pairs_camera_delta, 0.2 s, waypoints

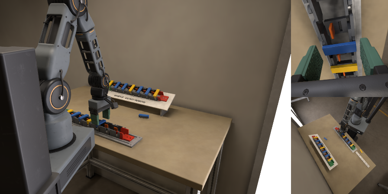R -210 102 985, -3 94 33, -50 27 -82, 65. Base. Camera 489, 3 -95 -33

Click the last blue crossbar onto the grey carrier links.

position x=+68 y=-32 z=+48 rotation rx=-0.9 ry=+20.3 rz=+7.1 grip=+8 | base forward=+0 left=+0 turn_left=+0.0
